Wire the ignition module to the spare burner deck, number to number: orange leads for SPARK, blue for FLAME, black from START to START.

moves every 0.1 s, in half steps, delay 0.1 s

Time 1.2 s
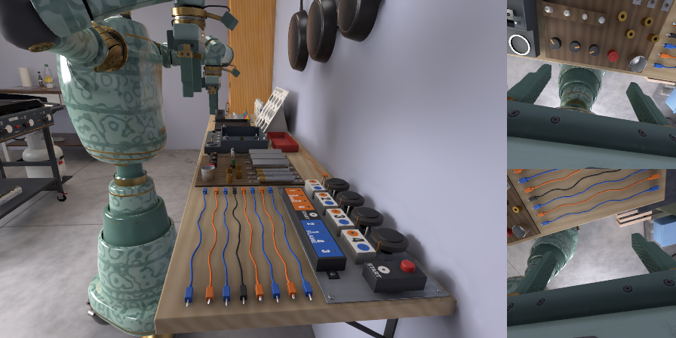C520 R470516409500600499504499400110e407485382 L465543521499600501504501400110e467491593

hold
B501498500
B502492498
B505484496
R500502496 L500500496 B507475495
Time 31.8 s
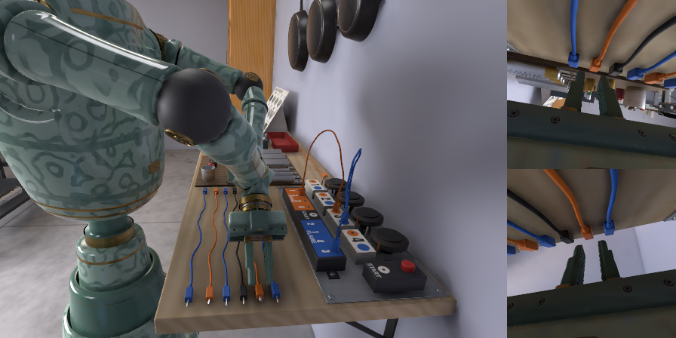C520 R509592351509562422599500511021e484514340 L496594465492561579400500490021e498517481

R497518504 L499518498
R498512501 L500512500
R500506500 L500506500
hold
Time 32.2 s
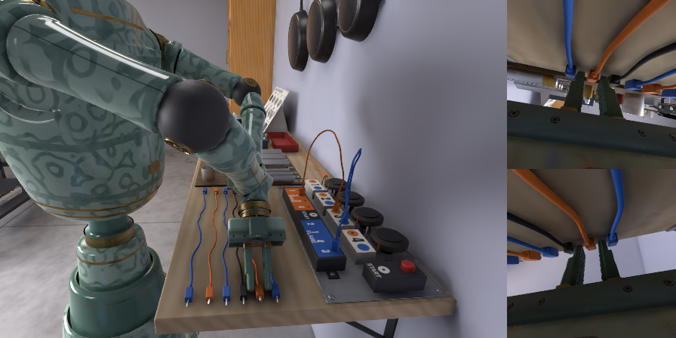C520 R509596352508562422599500511021e484517342 L496598464492561579401500490021e497521480

hold
R498500501500500500479 L497500499500500500479
hold
hold
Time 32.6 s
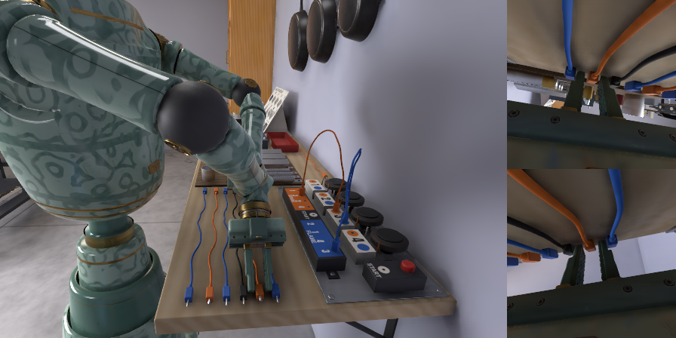C520 R509596352509562422599500511013e483517342 L496598464492561578401500490021e497521480

hold
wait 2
R501478502502502499500 L502482499
R504458503504504495500 L502464499497500499500
R509450504512512489500 L503456496494498497500
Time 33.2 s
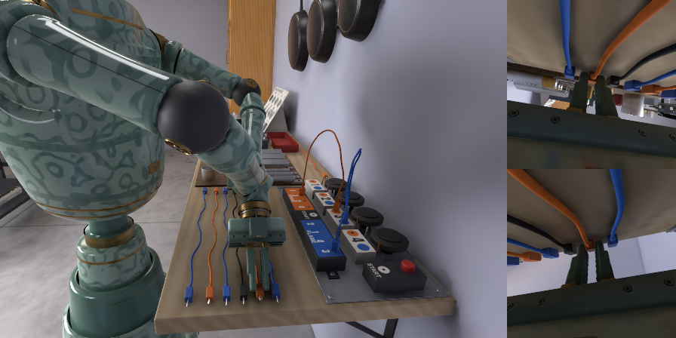C520 R509595352508562422599500511012e484516341 L496597464492561579400500490012e497520480

R511458508521520484500 L503458496492494493500
R514466508524522482500 L504462495491492491500
R515472508523522480500 L503466494489492492500
R517472507523522480500 L505468493486492492500
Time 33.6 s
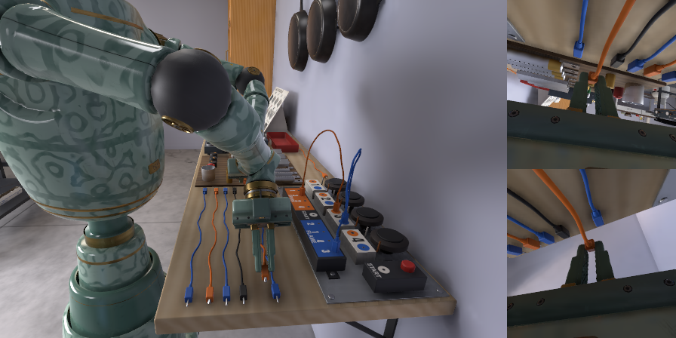C520 R511586354507571430599489498012e484507335 L497588463493566574401504487012e500512484

R518474508525524479500 L505466493484490488500e502476533
R521474509525524479500 L505464493484488488500
R522476511523522480500 L504464491483490489500
R525478512523522480500 L506466490483490489500
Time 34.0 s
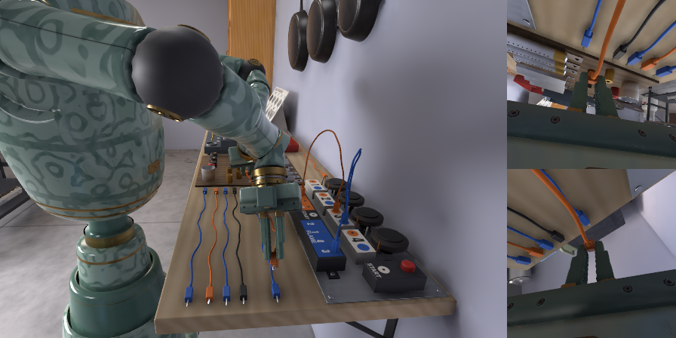C520 R515581355507582443595476478012e482503328 L498581462493575566403510479012e501506490

R525478512525522479500 L506466490483490486500
R523480513525522479500 L507466487483490486500
R524482514523522480500 L506464485483490489500
R524484514523522480500 L507466487483488489500
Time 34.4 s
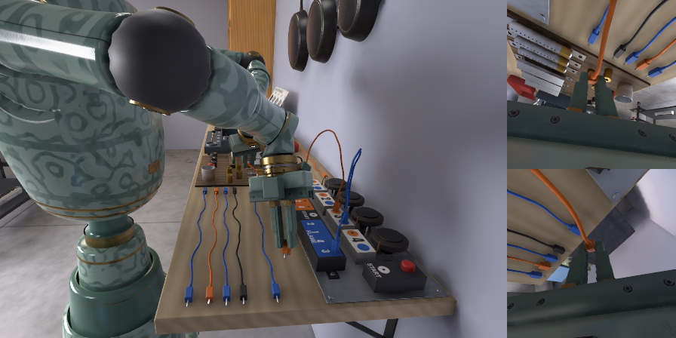C520 R521576358512590457585469458012e480501322 L499574459496583556406516471012e500500496

R523484517525522479500 L507466487483488489500
R521486518525522479500 L508468485484490488500e495488523
R521486518523522480500 L508468485483490486500
R519490519523522480500 L508470485483490486500
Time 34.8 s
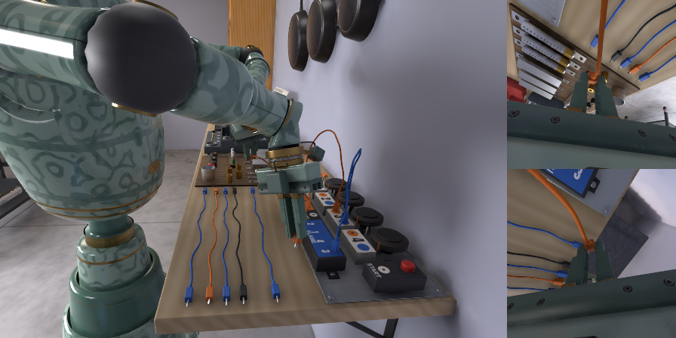C520 R526573361519594471572467439012e478501318 L501567456499590544410519461012e499496502

R518492520525522479500 L508472482483490489500
R516492521525524479500 L508474482483490489500
R514494522525524479500 L508474482483490489500
R513496525525522479500 L508476482483490486500
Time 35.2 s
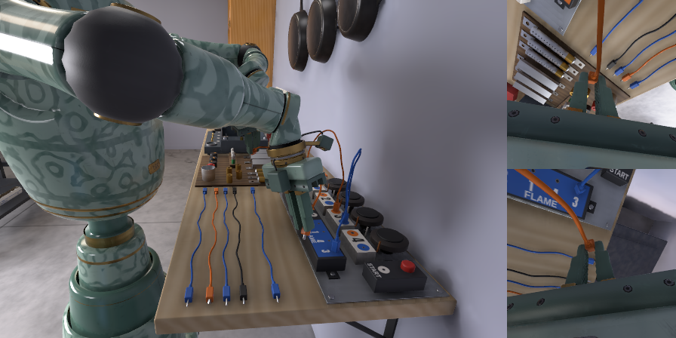C520 R530571365529594484556470423012e475502315 L503561452505594533415521452012e498494506

R512498526525522479500 L510478481482488487500
R510500526523522480500 L510482481483488489500
R510502526523522479500 L510484481483490489500
R509504529524522478500 L512486480483490486500
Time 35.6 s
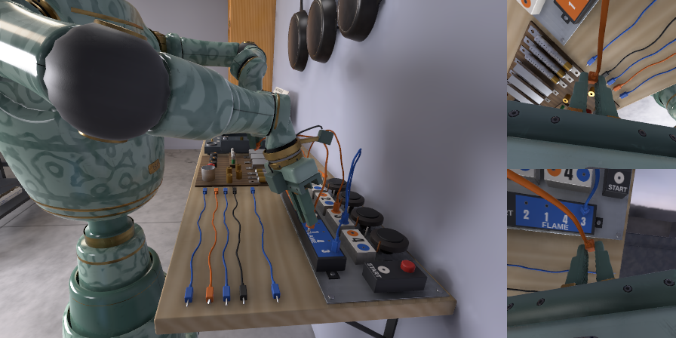C520 R532571371541591495538478410012e473506312 L505556448511597521422522442012e497492509

R509506529525522479500 L512488480483490486500
R512506530523522480500 L514490476481488485500
R514508534523520480500 L518492474478488485500
R516510534519516485500 L521498472474486482500
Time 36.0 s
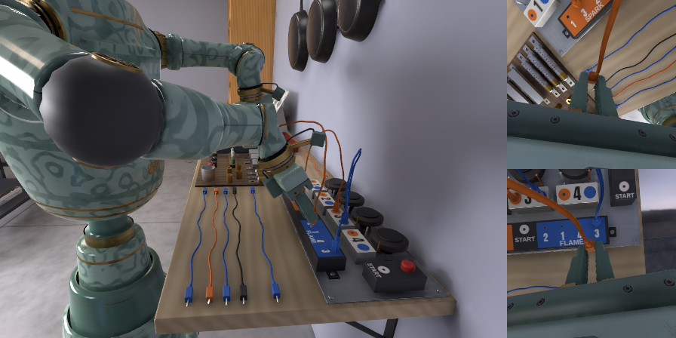C520 R535573377554584503520491402012e471512312 L508554444520597510429521433012e496493511

R520514532512512489500 L524504469472484481500e492538511
R526514527506506494500 L527510467471482480500
R529512523 L529516466471482480500
R533512519 L532522467472484479500
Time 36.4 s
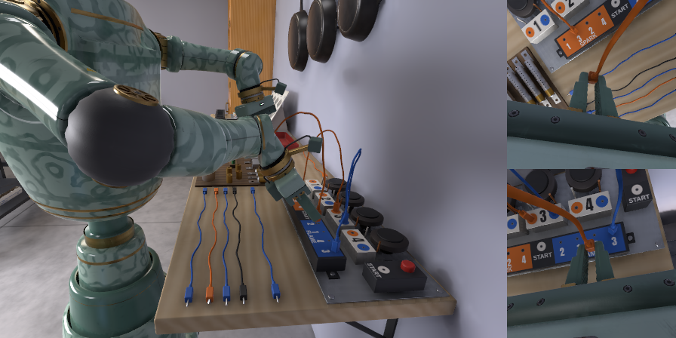C520 R539575384561579506510499401012e472518317 L513555437532594495440516422012e495500513

R535512515 L535530467472484479500
R541512512 L539538467471482480500
R544512510 L543548465471484480500
R552512508 L552564465477488483500
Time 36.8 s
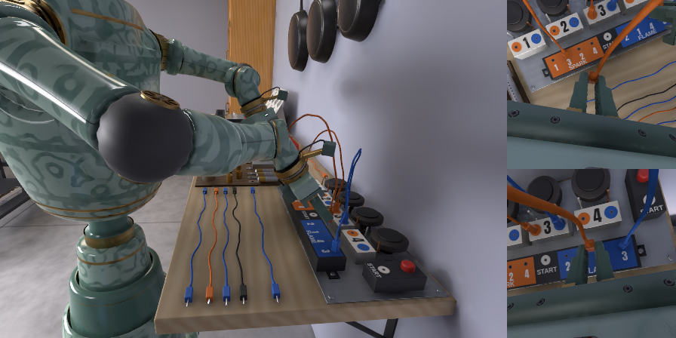C520 R547578387561579506510499401012e476519323 L521561430547586481453507412012e492511513

R557512508 L559576466484492488500
R554512507e518498541 L556574474492496493500
R547512506e516496537 L549566485
R534508504 L536550494
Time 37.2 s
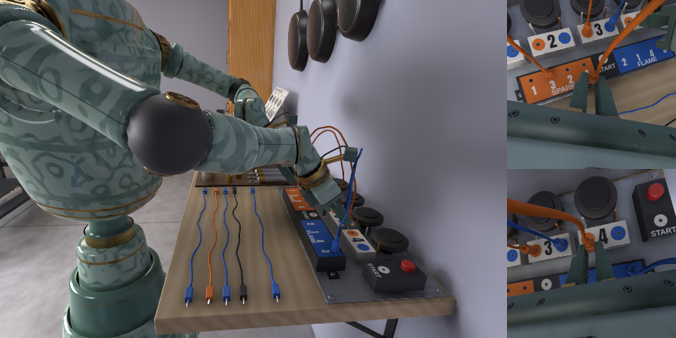C520 R559581389561579506510500401012e479520332 L532576423556579475459500409012e490523508

R521504505 L522534499
R510500501 L512518500
hold
hold
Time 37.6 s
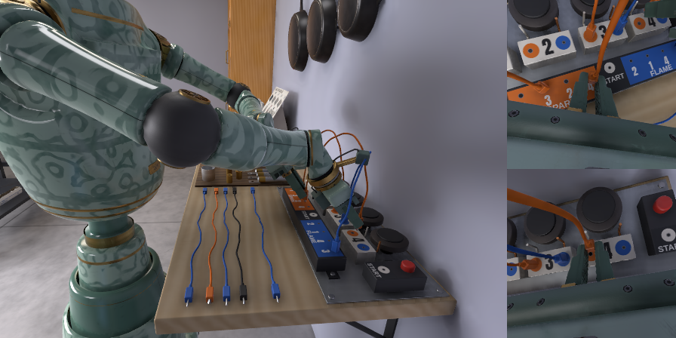C520 R564583390561579506510499401012e481520336 L538584423556579475459500409012e490526506

hold
hold
hold
hold
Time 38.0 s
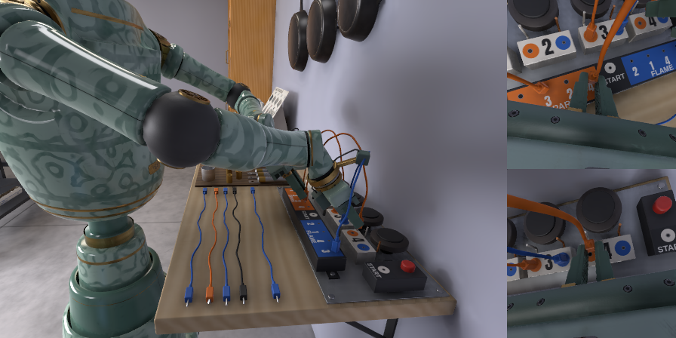C520 R564583390561579506511499401012e481520336 L538584423556579475459500409012e490526506

R496506502 L500508500
R496512505 L503514501
R490510508 L506512503
R486502508 L509504504
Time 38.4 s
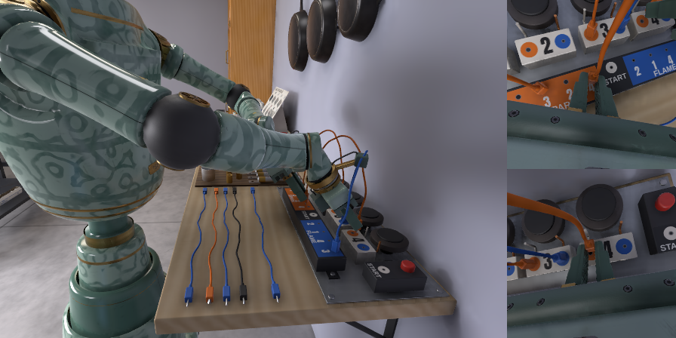C520 R563584390561579506510499401012e481520337 L539586423556579475459500409012e489527505

R487500505 L506500503
R493500504
R501504502 L504504500
R505510502 L506510499
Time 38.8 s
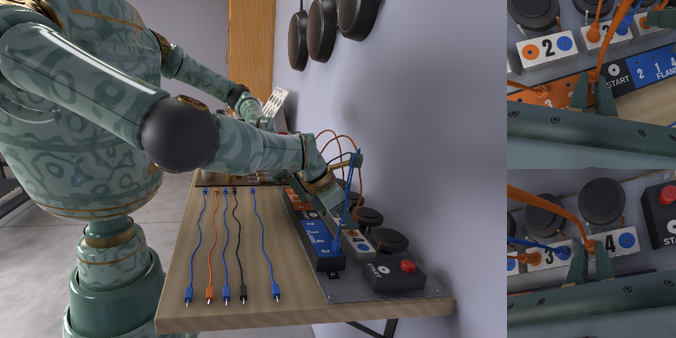C520 R561585391561579506510499401012e480521336 L540586423556579475459500409012e489527505

R503520501 L502520499
R500528500 L498526501e499506494
R500536500 L498536501
R500544500 L498542501
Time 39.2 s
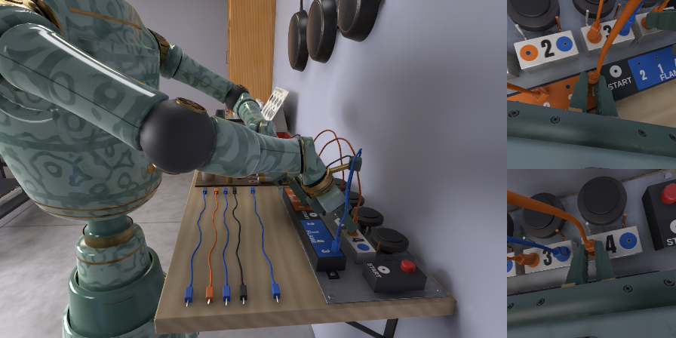C520 R562587391563577506510499401012e480522338 L541588423558577474459500409012e489528504

R500542500 L498542501
L498536501
R500522500 L498520501
R500508500 L498508501
